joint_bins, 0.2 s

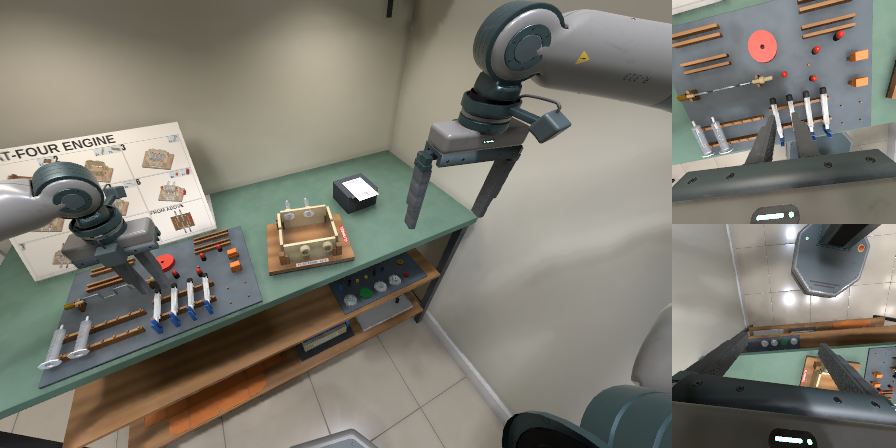R joints 119 60 -95 129 -66 97 -111, 430 -295 273, 0 0 -100, 0 100 0, 128. L joints 89 56 -91 116 89 -88 -112, 540 305 91, 1 0 -100, 15 -99 1, 29. Torso joints 647. Base. Head -13 43. Camera 135 -19 578, 71 -17 -68, -23 -97 0

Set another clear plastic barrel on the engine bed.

128 128 128 128 128 128 128 255 123 155 130 133 127 130 110 57 128 128 128 128 128 128
